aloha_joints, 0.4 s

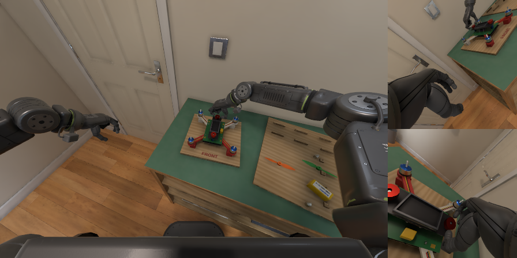R joints 92 36 -108 78 112 -41 -30, 603 -120 94, -1 -3 -100, 48 88 -3, 19, tips 14 17 90, 14 61 92, 6 37 62, -8 34 55, -18 33 48. L joints 120 92 -121 126 85 -53 6, 429 316 173, 0 0 -100, -87 50 0, 32, tips 13 -17 104, 20 -62 105, 5 -62 105, -8 -34 55, -18 -32 50. Torso joints 755. Base. Head 0 50. Camera 131 1 561, 64 0 -77, 0 -100 0
[2.095, 1.597, -2.105, 2.204, 1.481, -0.924, 0.113, 0.40, 0.013, -0.017, 0.104, 0.020, -0.062, 0.105, 0.005, -0.062, 0.105, -0.008, -0.034, 0.055, -0.018, -0.032, 0.050, 1.601, 0.630, -1.885, 1.359, 1.961, -0.716, -0.526, 0.23, 0.014, 0.017, 0.090, 0.014, 0.061, 0.092, 0.006, 0.037, 0.062, -0.008, 0.034, 0.055, -0.018, 0.033, 0.048, 0.755, 0.000, 0.000, 0.000, 0.002, 0.871]

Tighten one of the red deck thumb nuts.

[2.094, 1.599, -2.106, 2.207, 1.477, -0.923, 0.115, 0.40, 0.013, -0.017, 0.104, 0.020, -0.061, 0.105, 0.005, -0.062, 0.105, -0.008, -0.034, 0.056, -0.018, -0.032, 0.049, 1.457, 0.435, -1.648, 0.893, 2.214, -1.274, -1.449, 0.24, 0.014, 0.017, 0.091, 0.013, 0.061, 0.091, 0.006, 0.037, 0.062, -0.008, 0.034, 0.055, -0.017, 0.033, 0.050, 0.756, 0.000, 0.000, 0.000, 0.001, 0.871]
